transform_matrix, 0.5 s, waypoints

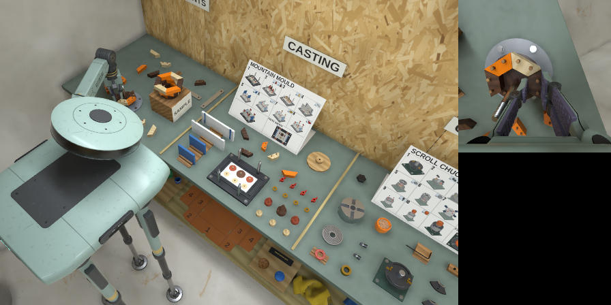R 514 528 64, 0 0 -100, -86 50 0, 22. Base. Camera -159 -649 1318, 49 33 -81, 62 -78 5
matrix: -0.504 -0.864 0.001 0.514 -0.864 0.504 0.000 0.528 -0.001 -0.001 -1.000 0.064; gripper: 0.022
base: 0.000 0.000 0.000

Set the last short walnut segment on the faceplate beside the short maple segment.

matrix: -0.503 -0.864 0.001 0.514 -0.864 0.503 0.001 0.528 -0.001 0.000 -1.000 0.057; gripper: 0.012
